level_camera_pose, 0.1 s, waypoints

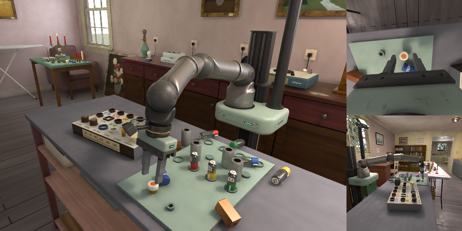R -51 389 522, -12 99 -12, -71 0 70, 46. Base. Camera 460, 1 37 93, 100 -2 0
R487597380488599488429500570046 B500500500

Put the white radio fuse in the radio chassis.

R487598380488599488429500570046
